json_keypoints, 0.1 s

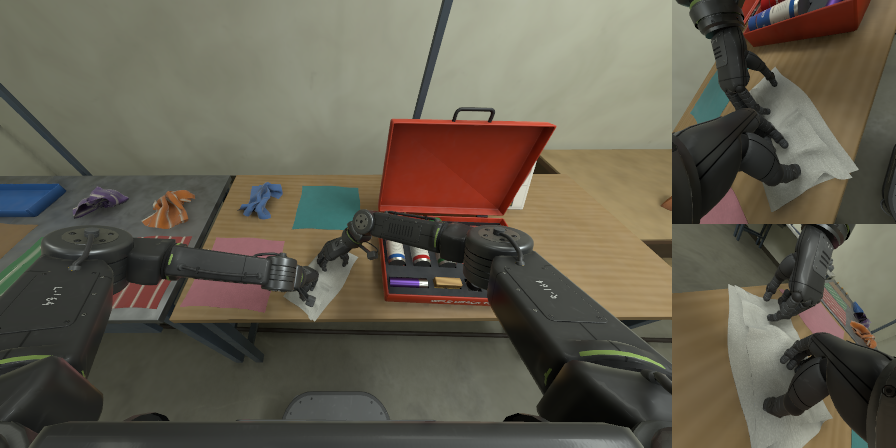R 502 6 13, 0 1 -100, -20 98 1, 49, tips 12 9 105, 18 71 105, 4 70 105, -11 71 102, -23 73 92. L 407 81 22, -18 10 -98, -85 48 21, 15, tips 13 -20 105, 12 -59 105, 5 -37 62, -8 -34 56, -18 -33 50. Base. Head 0 49. Camera 131 1 642, 66 0 -75, 0 -100 0
{"right": {"points": [501.9, 4.7, 132.8, 508.7, -28.3, 12.5, 494.6, 39.6, 13.1], "thumb": [11.9, 8.6, 104.5], "index": [17.8, 70.8, 104.9], "middle": [3.5, 70.4, 104.7], "ring": [-10.7, 71.2, 102.4], "little": [-23.3, 72.7, 91.6]}, "left": {"points": [429.3, 68.8, 139.5, 392.2, 89.8, 25.9, 422.1, 72.9, 18.5], "thumb": [12.5, -20.0, 104.6], "index": [12.4, -58.7, 105.3], "middle": [5.0, -36.9, 62.0], "ring": [-8.3, -33.8, 55.5], "little": [-18.2, -33.0, 50.2]}, "base": [0.0, 0.0, 0.000], "head": [0.002, 0.851]}

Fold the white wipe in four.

{"right": {"points": [502.2, 3.5, 129.9, 508.8, -29.5, 9.5, 494.5, 39.0, 10.3], "thumb": [11.0, 7.9, 104.6], "index": [17.8, 70.9, 104.9], "middle": [3.5, 70.5, 104.7], "ring": [-10.7, 71.4, 102.4], "little": [-23.2, 72.9, 91.6]}, "left": {"points": [429.2, 68.3, 133.9, 392.1, 89.2, 20.3, 422.1, 72.3, 12.9], "thumb": [12.7, -20.1, 104.6], "index": [12.2, -58.8, 105.3], "middle": [4.9, -37.5, 61.8], "ring": [-8.4, -33.9, 56.0], "little": [-18.0, -33.3, 49.4]}, "head": [0.004, 0.850]}
